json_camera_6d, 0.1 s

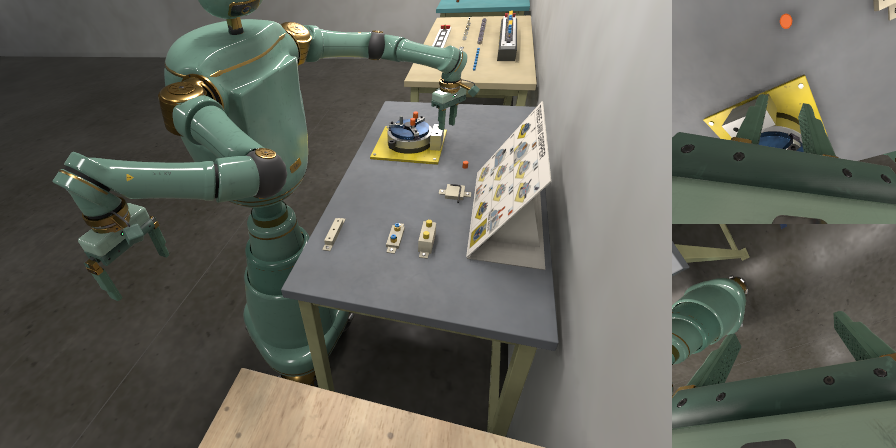R -374 90 791, 10 77 63, -44 60 -67, 110. L 376 -340 1411, 9 77 63, -82 42 -39, 38. Base. Camera 805, -10 -77 -63
{"right": {"position": [-0.374, 0.090, 0.791], "rotation": [0.893, 0.211, -0.398, -0.440, 0.601, -0.667], "gripper": 0.110}, "left": {"position": [0.376, -0.340, 1.411], "rotation": [0.559, 0.486, -0.671, -0.824, 0.416, -0.385], "gripper": 0.038}, "base": [0.000, 0.000, 0.000]}

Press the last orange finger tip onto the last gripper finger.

{"right": {"position": [-0.374, 0.090, 0.791], "rotation": [0.893, 0.211, -0.398, -0.440, 0.601, -0.668], "gripper": 0.110}, "left": {"position": [0.376, -0.340, 1.411], "rotation": [0.559, 0.486, -0.671, -0.824, 0.416, -0.385], "gripper": 0.038}, "base": [0.022, -0.007, 0.000]}
